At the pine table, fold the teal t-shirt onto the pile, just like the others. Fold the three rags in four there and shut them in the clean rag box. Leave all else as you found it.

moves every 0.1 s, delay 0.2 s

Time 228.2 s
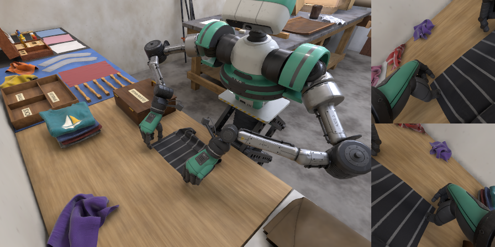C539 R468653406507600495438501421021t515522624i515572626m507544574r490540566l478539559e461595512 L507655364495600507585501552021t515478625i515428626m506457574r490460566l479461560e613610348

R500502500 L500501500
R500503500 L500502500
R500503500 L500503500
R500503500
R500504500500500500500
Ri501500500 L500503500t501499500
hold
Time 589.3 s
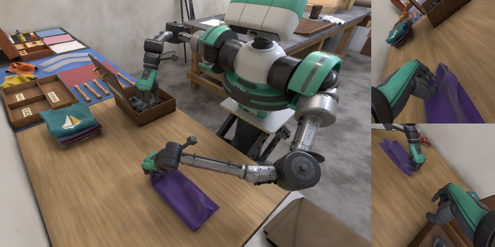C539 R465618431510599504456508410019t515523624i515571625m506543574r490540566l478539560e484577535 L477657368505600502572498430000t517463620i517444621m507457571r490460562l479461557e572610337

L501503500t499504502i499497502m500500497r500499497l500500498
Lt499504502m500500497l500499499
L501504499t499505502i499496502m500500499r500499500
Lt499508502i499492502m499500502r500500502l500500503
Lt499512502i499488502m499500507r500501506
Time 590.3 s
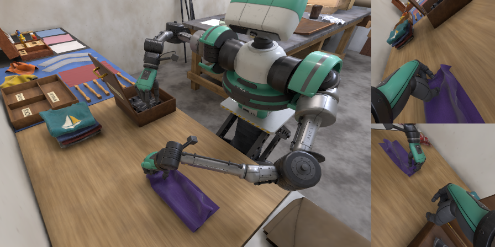C539 R465617431510599504456508410019t515523624i515571625m506543574r490540566l478539560e484577535 L477656368504600502572498430015t515474624i516433624m506457573r490460564l479461559e572610337

L501504500t500498500i499498500
Lt500488498i500507499m500500499r500500499l501499499
Lt502478495i502517496m500500497r500500497l501500497
Lt503470490i504527491m500500497l501500497
Lt503473489i504526489m500500497r500500497
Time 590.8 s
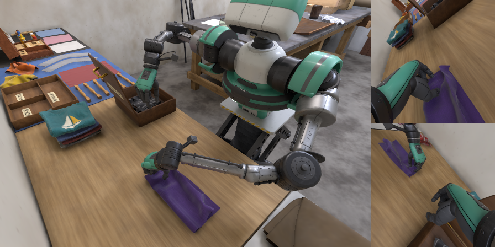C539 R465618431510599504456508410019t515523624i515571625m506543574r490540566l478539560e484577535 L477656368505600502572498430011t515471623i515434624m506457573r490460565l479461559e572610337

R500499500 Lt501484494i502516494m500500497r500500497l501500497
Lt500491497i500509497m500500497
L500503500t500495499i500505499m500500497r500500497l500500498
L500504499t500498500i500503500m500500497r499500497l500500498
Lt500500501i500501500m500500497l500499498
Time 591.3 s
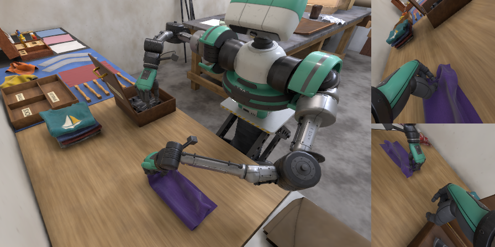C539 R465617431510599504456508410019t515523624i515571625m506543574r490540566l478539560e484577535 L477656368505600502572498430000t516460621i516443623m506457568r491460560l480461555e572610337

Lt500501501i500500501m500500499l500500499
L501504499500500500500t499504501i499497501m500500502r500500502l500500502
Lt499508502i499494502m500500507r500499505l500501505
Lt499509502i499493502r500500505
Lt500509502i499492502m500500505
Lt500509502i499491502r500500502l501500502
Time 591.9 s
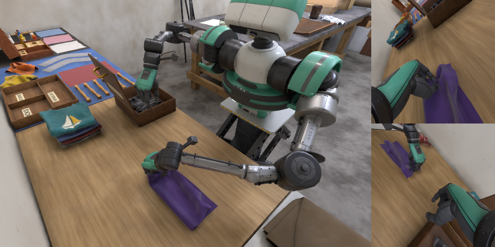C539 R465617431510599504456508410019t515523624i515571625m506543574r490540566l478539560e484577535 L477656368504600502572499430000t516463622i516443623m507457569r490460560l479461555e572610337

Lt499509502i498491502m500500502r500500502
Lt499508502r500500502
Lt499507502i498493502r500500502l500500501
Lt500506501i499493501
Lt500506501i499494501
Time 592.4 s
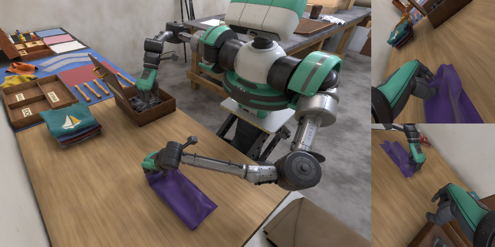C539 R465617431510599504456508410019t515523624i515571625m506543574r490540566l478539560e484577535 L477656368504600502572499430008t515470624i515437625m507457574r490460565l479461559e572610337

Lt500505501
Lt500507501i499493501
L501505499
L501503499t500507501i499493501
Lt501508500i500492500
L500502499t501507500i500492500
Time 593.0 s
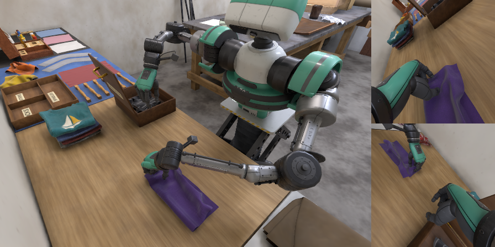C539 R465617431510599504456508410019t515523624i515571625m506543574r490540566l478539560e484577535 L477656368504600502572499430015t515474625i515433626m507457574r490460566l479461560e572610337

hold
L500501500t500506500i499493500
hold
Lt500506499i500493500
Li500494500
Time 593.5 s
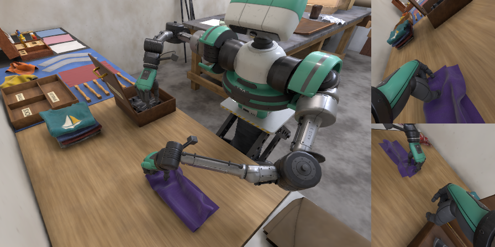C539 R465617431510599504456508410019t515523624i515571625m506543574r490540566l478539560e484577535 L477656368504600502572499430025t515482625i515426625m507457574r490460566l479461560e572610337

Lt500506499i500492500
Lt500501500
Lt500495500i500502500
Lt500486499i501514499m500500498r500499498l500499498
Lt502476496i503525496m500500497r500500497l501500497
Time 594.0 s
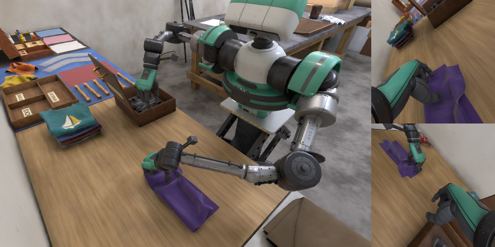C539 R465617431510599504456508410019t515523624i515571625m506543574r490540566l478539560e484577535 L477656368504600502572499430035t515488624i515419625m507457574r490460566l479461560e572610337

Lt502474494i503528493m500500497r500500497l501500497
Lt501485497i502515496m500500497r500500497l501499497
L500500500t500497500i500502500m500500497r500500497l501500497
Lt500502502i500498502m500500497r500500497l500500498
Lt500504502i499497502m500500497r500500497l500500498
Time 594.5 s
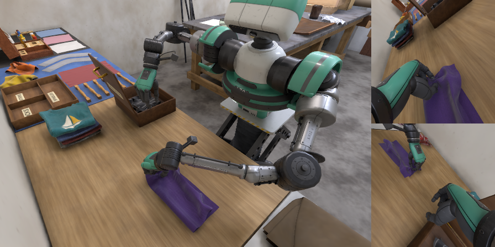C539 R465617431510599504456508410019t515523624i515571625m506543574r490540566l478539560e484577535 L477656368504600502572498430000t516462620i517443621m507457570r490460562l479460556e572610337

L500502500t500504502m500500497l500499498
Lt499503502i499498501r500499499l500499499
L501500500t499503501i499498501m500499499r499498500l500499500
L501501500m500500501r499499501l500500502
Lt500502501m500500503r500500502
Lt500502501i500498501m500500504r500500503l500501503
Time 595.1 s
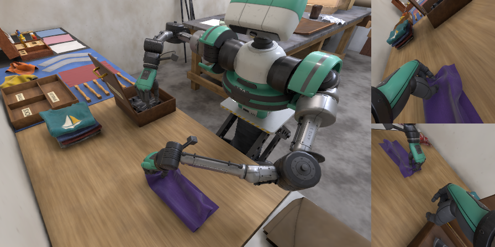C539 R465617431510599504456508410019t515523624i515571625m506543574r490540566l478539560e484577535 L477656368504600502572498430003t515466623i516440624m507456566r490459559l479460553e572610337

Lr500500503
Lm499500502l501500502
Lm499500502r500500502
hold
L500501500i499498501m500500502l500500501
R500499500 L500500500500501499500t500504501i499496501m500500502r500501501l500500502
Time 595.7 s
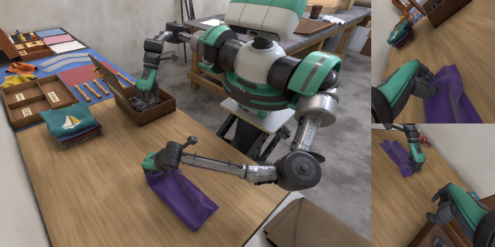C539 R465617431510599504456508410019t515523624i515571625m506543574r490540566l478539560e484577535 L477656368504600502572499430004t515467624i516439625m506456571r490459564l479460557e572610337

Lt500507501i499493501m500500502r500500502
L500500500m500500502r500500502
Lt499505500i499494500r500500501l500501501
Lt499504500i499495500
Lt500503500
Lt500504500i499495500
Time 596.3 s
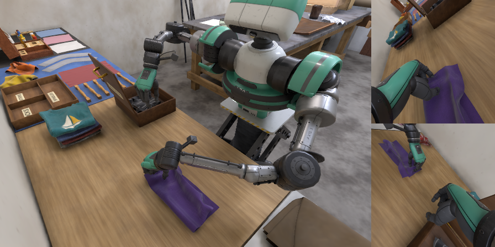C539 R465617431510599504456508410019t515523624i515571625m506543574r490540566l478539560e484577535 L477656368505600502571498430013t515473624i515434625m506456574r490459566l479461559e572610337

Lt500504500i499494500
Lt500505500i500493501
Lt500506500i500493501
Lt500504500i500493500
Li500492500
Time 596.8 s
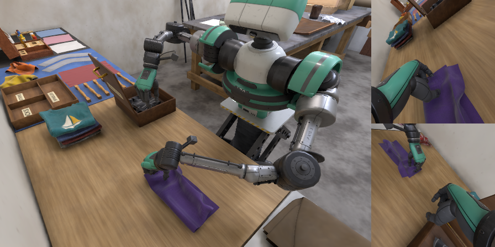C539 R465617431510599504456508410019t515523624i515571625m506543574r490540566l478539560e484577535 L477656368505600502571498430021t515478624i515428625m506456574r490460566l478461560e572610337

Rt500498500i500501500 L500500500
L500497500t500502500i500494500
R501500499i500502500 L500492500i500496500
R503500497499499500500t501497500i500503500 L500480500500499500500i500501500
R505500494499497500500t501498500i500502500 L502469499500497500500i500504500
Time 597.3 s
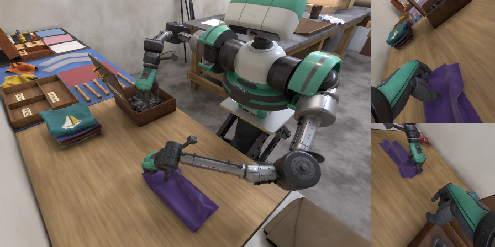C539 R465617431510599504456508410021t515522624i515572625m506543574r490540566l478539560e484577535 L477655368505600502571498430030t515483624i515419625m506456574r490460566l478461560e572610337

R507500490499494500500t500496500i500504500 L508467492501494500500i500505500
R510501484499492500500t500498500i500502500 L515471483501492501500
R512501479499490501500t500495500i500505500 L521475475501491501500
R513502476499489501500t500498500i500501500 L525478471501491500500t500499500i500501500
R513503474499489500500t500495500i500505500 L525480470501489500500t501496500i501504500m500500499
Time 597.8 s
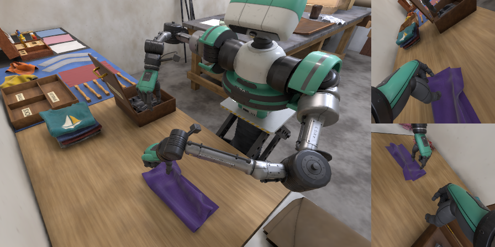C539 R468618426510599504463507407027t515518624i515576626m506543574r490540566l478539560e480577532 L480642365504600503577499436030t514484624i515422625m506456574r490460566l478461560e576606333

R513503473498488500500t500498500i500501500 L524481472500488500500t501499500i500502500m501500500e532488487
R512504470498486501500t500495500i500505500 L524482473500487499500t500496500i500504500m500500499
R510505467498486501500t500498500i500501500e478498469 L525482472501486499500t500501500i499500500m500500501
R509506464498486501500t500495500i500505500 L527484472501485499500t499500500
R508506462498485501500t500498500i500502500 L527485472501485499500t500500501i500499500
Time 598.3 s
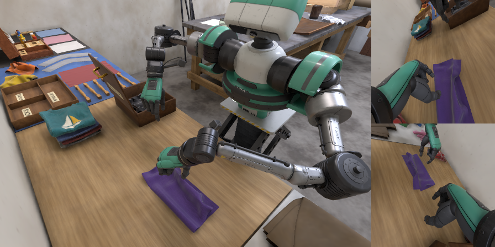C539 R475619412508600504485505401034t515513624i515581626m506543574r490540566l478539560e470578520 L493630350502600505588500453025t515481624i515425625m507456574r490460566l478461560e593600326

R508507460498485500500t500495500i500505500 L527485472500486500500t500499500i500501500
R507508460497486500500t500498500i500502500 L527487473500486500500t500498500
R507509461497486501500t500495500i500505500 L526487474501485499500
R508509461498485501500t500498500i500502500 L525488476501485499500
R509510463499485500500t500495500i500504500 L523489477500486500500i500501500e528485503
